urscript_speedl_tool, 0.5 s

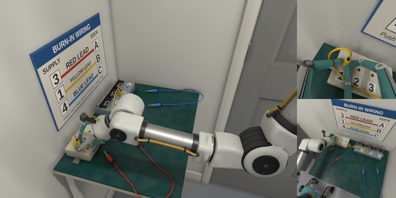R -256 616 537, -68 71 17, 34 10 93, 7, tips 0 -13 199, 4 8 197, -4 7 197. Base. Camera 669, 0 60 80, 100 0 0

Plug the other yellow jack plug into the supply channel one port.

speedl(in_tool([0.004, 0.000, -0.051, 0.00, 0.00, 0.00]), a=5)
rq_move(208)
set_thumb([0.000, -0.045, 0.014])
set_index([0.053, 0.029, 0.021])
set_middle([-0.059, 0.030, 0.021])
set_base([0.000, 0.000, 0.000])
